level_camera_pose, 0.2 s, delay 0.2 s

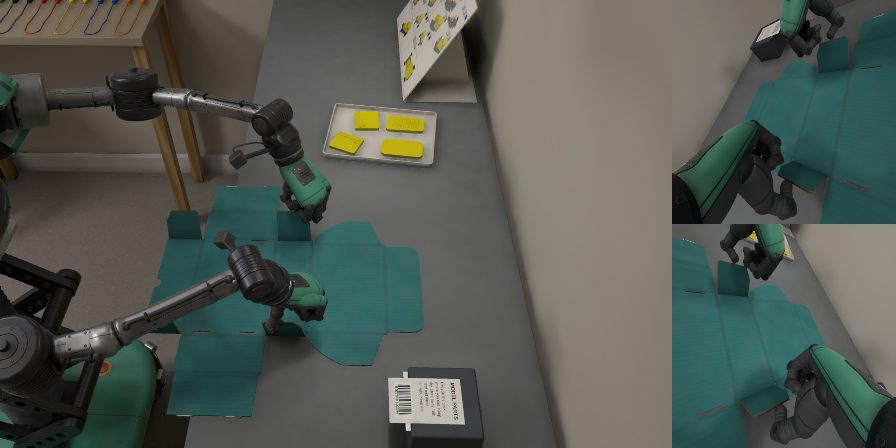R -82 910 615, -12 99 -9, 76 15 64, 10, tips 13 15 107, 20 35 72, 6 44 74, -10 40 66, -21 39 59. L -77 910 851, -10 99 10, -71 -14 69, 9, tips 12 -15 107, 20 -35 72, 6 -44 74, -10 -40 66, -22 -39 60. Base. Camera 973, -1 73 68, 100 1 0
R479727404488599491576515564010t500500500i500500500m500500500r500500500l500500500 L481727463490599510429486569009t500500500i500500500m500500500r500500500l500500500 B500500500

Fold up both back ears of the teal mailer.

R480732415487599492579515560009t504501500i500500499r500500501 L481732451490599509425486565009t504500501m501500501r499500500
